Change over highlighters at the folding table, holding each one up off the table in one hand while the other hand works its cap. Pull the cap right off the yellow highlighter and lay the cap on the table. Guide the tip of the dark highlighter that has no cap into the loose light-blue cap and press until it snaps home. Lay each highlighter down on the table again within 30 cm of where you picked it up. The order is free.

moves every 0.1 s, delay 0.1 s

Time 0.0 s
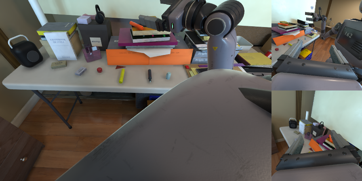C547 R511531363432507573564457564094e575593311 L421544284591507540541499409094e394579205

hold
R497504504498502500500 L501502503498498499500
R493510510495505501500 L502504507495496498500
R486517517492508501500 L504507511491494497500
R480523522490510501500 L505510514489492496500
R477526521489512502500 L505512516487490495500
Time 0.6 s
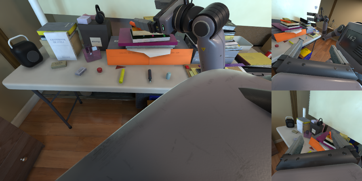C547 R506538370440515579571465561094e572593314 L422547288588508547548487413094e394580204

R475529518488513502500 L505512517487489494500
R477528511489512501500 L505510515488490495500
R481522503491509501500e498490512 L504508512490492496500
R484518498492507502500e531463523 L503507510492494497500
R487521496492507501500e543442529 L504508511492494497500
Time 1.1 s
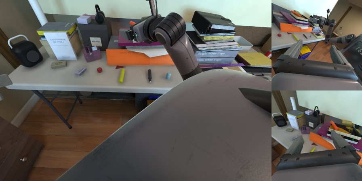C547 R495551375456529585584478550094e569586321 L425552296580512559559465427094e395581203

R490528493490508501500e530441526 L504509513490492496500
R492532489489510501500e510453522 L505511514488491495500
R494534489488512502500e493472517 L505512515487490495500
R493535492487512502464e482490512 L505512516487489495500
R489538497487512501500e474502509 L505512516487489495500
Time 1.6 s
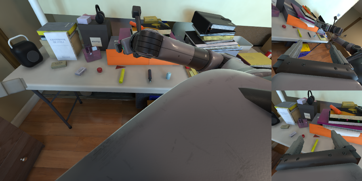C547 R491566371472543586592488536094e575567331 L427557303571519567565447446094e395581203

R486538502487512501500e470509506 L505512516487490495460
R485539504487512501500e471511504 L505512516487490495460
R486540505487512501500e473505504 L505513516487489495460
R487541505487513501500e477499505 L506512516486489494500
R488542505488512502500e478495505 L506512515486490494500
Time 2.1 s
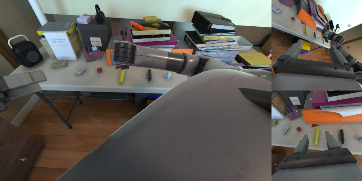C547 R484588373491563577599496515058e560570334 L430564312560530575567430475089e394579206

R489542506488512502500e480496504 L505513515487490495477
R491540506489511501500e481497503 L505514515487489495500
R493533504491508501500e485497502 L505513515486489495500
R496523503494506501500e490500501 L505513515486489495500
R497512502497503501500 L506512515487490495500
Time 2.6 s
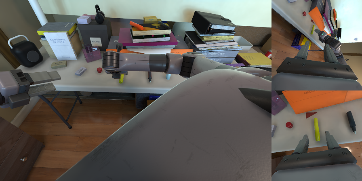C547 R479609376504577564600500494058e548568336 L433572321547545575560421510050e395574214

R499504500 L506513515486490495500
L506513514486489494500
L506513514487489494500
L506513514487489495500
L506512514486490495500
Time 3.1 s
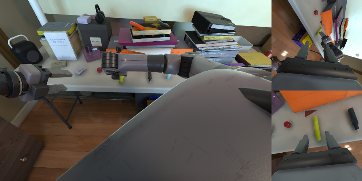C547 R479610376504577563600500493058e548569336 L436578329540558571548421538050e399571223

L506512513487490495500
L505511512488490496500
L504509509490492497500
L503506506493495497500
L501503503
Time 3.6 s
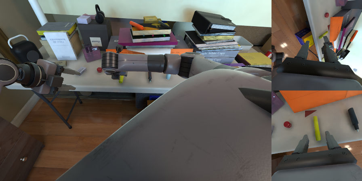C547 R479610376504577563600500493058e548569336 L439584335533570563533429562050e405567233

hold
hold
R500510504500500500492
R500519508 L500500500
R501525510
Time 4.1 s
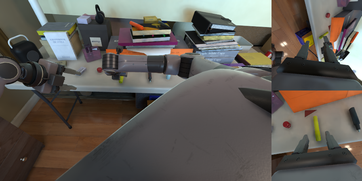C547 R479613377504577563600500493058e548569336 L439584335534571562532429563050e406566234

R500525510
R500521508
R500516505
R500508502
hold
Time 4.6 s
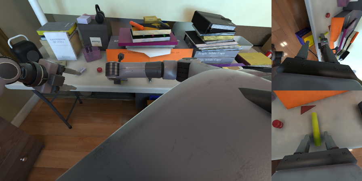C547 R479624382504577563600500493050e547573334 L439584335534571562532429563050e406566234

hold
R500500500500500500460
R500500500500500500460
R500500500500500500460
hold
R500500500500500500471
hold
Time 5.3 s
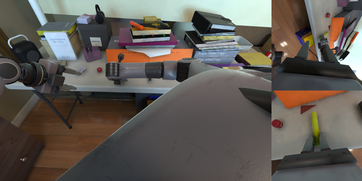C547 R479624381504577563600501493022e547573334 L439584335534571562532429563050e406566234

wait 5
R500488500
R500474500
R499462497500498500500
R498456494500496499500
R494462486500490499500
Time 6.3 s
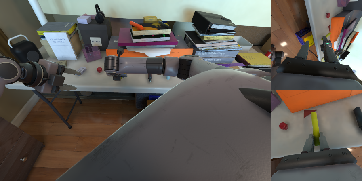C547 R479614381503577563600501494022e548570336 L439584335534571562532429563050e406566234

R491473479500485500500
R490484476500483500500
R489490476500482500500
R488493475500482500500
R489494475500483500500
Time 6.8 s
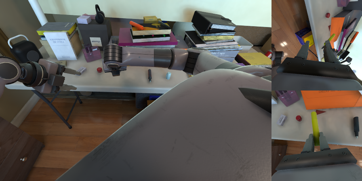C547 R474600370486577562598500521022e553565338 L439584335534571562532429563050e406566234

R489494474499482499500
R489494474499482499500
R489493475500483500500
R489493475500483501500
R490493474500482500500
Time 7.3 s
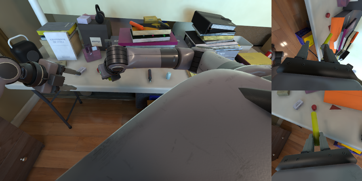C547 R467596355466578553584500555022e556563338 L439584335534571562532429563050e406566234

R490493474500482500500
R490494474500482500500e502494501
R490494474500482500500
R490494475500483500500
R491494476499485500500
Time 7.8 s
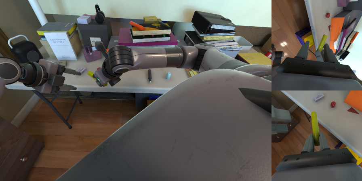C547 R462593342451577540563500578022e557562338 L439584335534571562532429563050e406566234

R493495480499487500500
R495497487500491500500
R497498494500496500500
hold
hold
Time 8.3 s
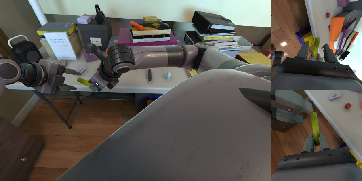C547 R458591333444578529546500589022e556561338 L439585335534571562532429563050e406566234

hold
L503506507
L506512514
L508515516500501500500
L507515515
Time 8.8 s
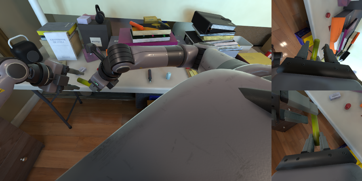C547 R458591333444578529547500588022e556561338 L441588339534571562532429563050e409566236

L506513513
L505510509
L503505505
hold
hold
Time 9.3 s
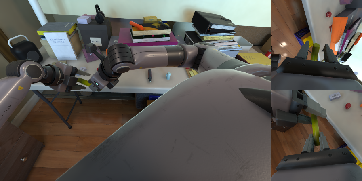C547 R458591333444578529547500588022e556561338 L444593345534571562532429563050e414567240

L499500500500500500460
L499500500500500500460
L500500500500500500460
hold
R500501498500499500500 L501499500500500500477
hold
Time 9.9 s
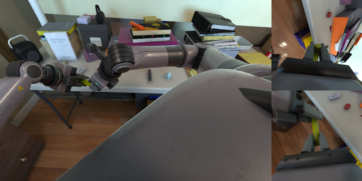C547 R459591333444577530547500588022e556561338 L443593344534571562533429563022e414567240

R500501499
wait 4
R501501499 L499499501
R502501498 L498499502
R503501497 L495499503
R504501496 L492500503
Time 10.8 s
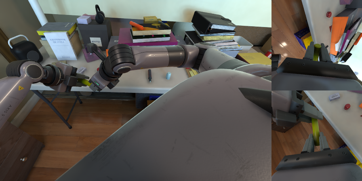C547 R459591334444577530547500588022e557561338 L444593345534571562533429563022e415566241

R505500497 L493500504
R505500497 L493500504
R506499497 L492500504
R506499497 L491500504
R506500498 L493500504
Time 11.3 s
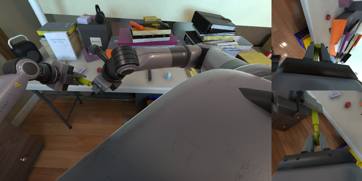C547 R461591331444578529546500589022e559561338 L439593347534571562533429563022e415565242

R504500498 L494501503
R502500499 L496501502
hold
hold
hold
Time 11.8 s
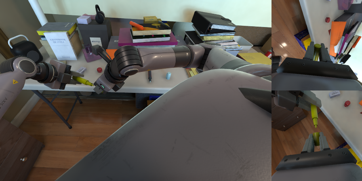C547 R463591330444577529546500589022e561561338 L437593348534571562533429563022e416564243

R506500512500504500500
R513501525500509500500
R517503532500513500500
R519505533500516500500
R519508531500518500500
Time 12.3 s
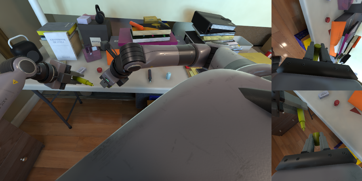C547 R469592341449578537559500581022e565559337 L437593348534571562533429563022e416564243

R518510527500518500500e507498498
R517511524500518500500
R516511523501518500500
R517513522500518500500
R517513522500518500500
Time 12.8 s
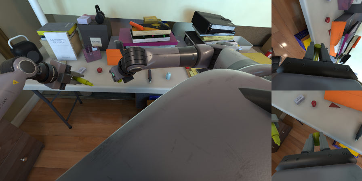C547 R480599356466578553584500554022e570560335 L437594348534571562533429563022e416564243

R517511522500518500500
R517511521500518500500
R517512522500518500500
R517513522500518500500
R517513522500519500500
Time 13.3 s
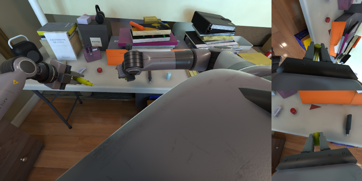C547 R489604367484578561597500525022e569562335 L437594348534571562533429563022e416564243

R517515521500518500500
R517521522501517500500
R515527521501515500500e494506500
R509529515500510500500
R503527509
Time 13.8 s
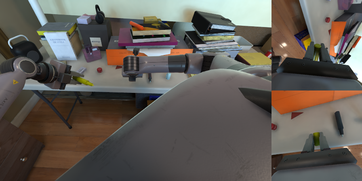C547 R498616379504577563600500494022e566566334 L437593348534571562533430563022e416563243

R501521504
R500514501500499500526
R499507499
hold
R500500500
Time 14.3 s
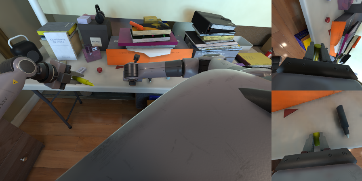C547 R498624380504577563600500493022e565569334 L437593348534571562533429563022e416564243

hold
hold
hold
hold
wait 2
R500489497
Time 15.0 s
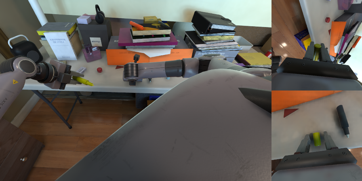C547 R498624380504577563600500493048e565569334 L437593348534571562533429563022e416564243

R499476494
R495464490500497500500
R491459485500493500500
R485462481500488500500
R480468479500485500500
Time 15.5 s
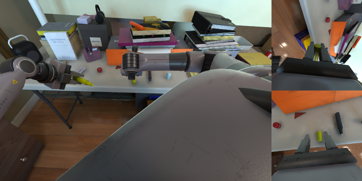C547 R495608375499577563600500501048e567564335 L437593348534571562533429563022e416564243

R478475479500483499500
R477480479500483499500
R478484479500483500500
R478484479499482500500
R478484479499482500500
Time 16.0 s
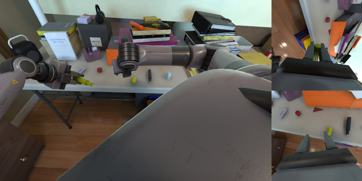C547 R482595362478578559593500536048e564561337 L437593348534571562533429563022e416564243

R478484479500483500500
R478485479500483500500
R478484479500483500500e491493504
R478484478500483500500
R478484478500482500500
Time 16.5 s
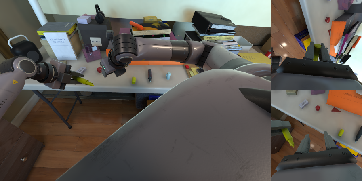C547 R469586350460578549577500564048e559558339 L437593348534571562533429563022e416564243

R479485479499482500500
R478486479499483500500
R474492480500484500500
R472499482500485499500
R475505487500488500500
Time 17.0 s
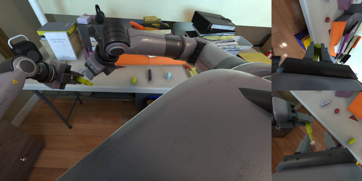C547 R457580340448578535556500583048e553557340 L437593348534571562533429563022e416563243

R481508493500492500500
R489507497
hold
hold
hold
R494503503
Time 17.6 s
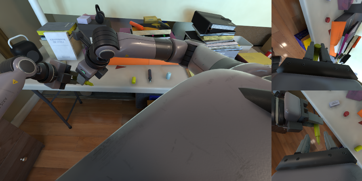C547 R450583337445578529547500588048e547559340 L437593348534571562533429563022e416563243

R488507506
R485510507500500501500 L500500500
R485510507
R489510505
R493509503
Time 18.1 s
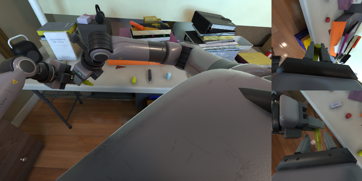C547 R445587340445578529547500588048e543561339 L437593348534571562533429563022e416563243

R497506502
hold
hold
R500500500500501500460
R500500500500501500460
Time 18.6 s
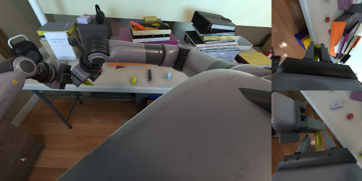C547 R443589341445578530547500588048e541562339 L437593348534571562533429563022e416563243

R500500500500500500460
hold
R500499500500500500464
hold
hold
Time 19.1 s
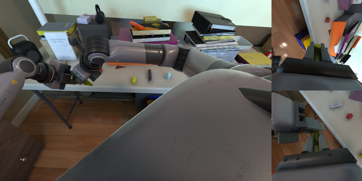C547 R443589342445578530548500588020e541562339 L437593348534571562533429563022e416564243

hold
R500500499
hold
hold
L501500501500500500528
hold
hold
L500500500
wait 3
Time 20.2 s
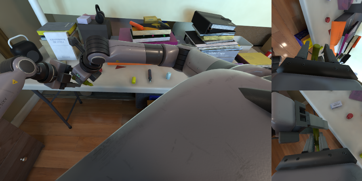C547 R443589341445578530548500588019e541562339 L437593348534571562533429563050e416564243

hold
L500497497
L500491490501500501500
R505500505500502500500 L499486483
R513500513500505500500 L499483479501499502500
R521502522500509500500 L500484481501499502500
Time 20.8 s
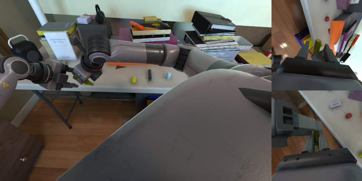C547 R445589343446578531550500587019e542562339 L436589343533571563533429562050e412564239

R525506528500514500500 L501487484
R524509529500517500500 L500492490500500501500
R520511527500518500500e509501499
R517512526501518500500e504501499 L500499499
R516513524501518500500e503502499
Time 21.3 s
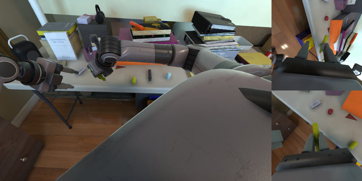C547 R457594357456578545572500569019e551563338 L436584337530571564535430562050e406565234

R517513524500518500500
R517512524500518500500
R517512524500518500500
R517512523500518500500
R516512523500518501500
